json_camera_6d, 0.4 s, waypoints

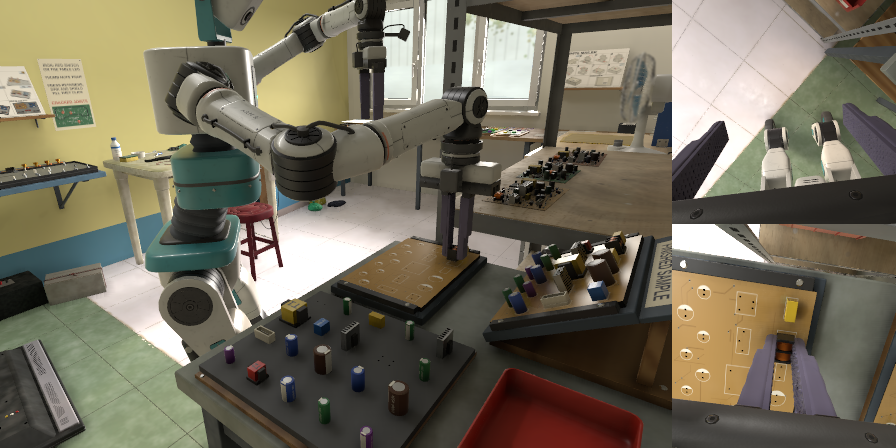R 221 49 761, 4 94 33, 78 18 -60, 17. L 93 -283 1077, 4 94 34, 16 33 -93, 128. Base. Camera 1217, -4 -94 -34
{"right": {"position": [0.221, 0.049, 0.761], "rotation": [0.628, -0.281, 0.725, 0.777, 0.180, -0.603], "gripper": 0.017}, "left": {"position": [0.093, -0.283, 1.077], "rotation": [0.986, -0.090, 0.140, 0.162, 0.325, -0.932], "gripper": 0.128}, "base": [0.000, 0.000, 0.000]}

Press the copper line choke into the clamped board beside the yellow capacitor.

{"right": {"position": [0.222, 0.055, 0.762], "rotation": [0.630, -0.280, 0.724, 0.776, 0.181, -0.605], "gripper": 0.000}, "left": {"position": [0.093, -0.283, 1.077], "rotation": [0.986, -0.090, 0.140, 0.162, 0.325, -0.932], "gripper": 0.128}, "base": [0.000, 0.000, 0.000]}
